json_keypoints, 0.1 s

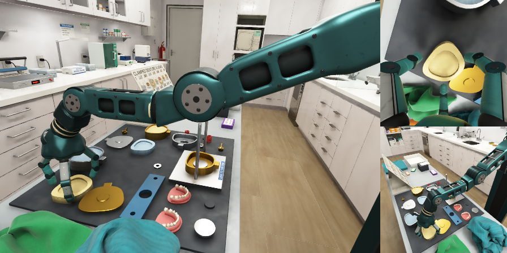R 706 -76 922, -1 0 -100, -100 2 1, 96, tips 0 -57 153, 48 28 152, -48 28 152. Base. Camera 362 345 1287, 8 -92 -38, -99 -11 5
{"arm": {"points": [707.1, -76.2, 1042.3, 764.3, -77.5, 921.9, 648.4, -75.4, 922.6], "thumb": [0.0, -57.0, 152.5], "index": [48.4, 27.9, 152.4], "middle": [-48.5, 28.0, 152.3]}, "base": [0.0, 0.0, 0.000]}

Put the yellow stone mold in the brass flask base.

{"arm": {"points": [707.0, -76.1, 1033.2, 759.8, -77.4, 912.9, 653.0, -75.7, 913.4], "thumb": [0.0, -53.0, 152.5], "index": [43.7, 25.0, 152.4], "middle": [-43.7, 25.0, 152.3]}, "base": [0.1, 0.0, 0.000]}
